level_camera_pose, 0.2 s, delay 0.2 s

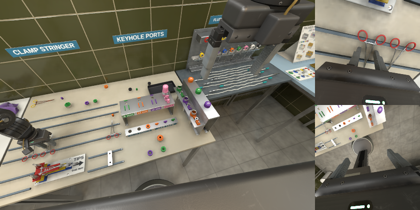R 164 168 229, 0 100 0, 99 0 14, 110. L -598 672 241, 0 100 0, -96 0 -27, 37. Base. Camera 691, 0 79 61, 100 0 0
R541542307500600500599500514110 L350668310500600500404500473037 B500500500

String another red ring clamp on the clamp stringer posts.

L350668310500600500404500473014
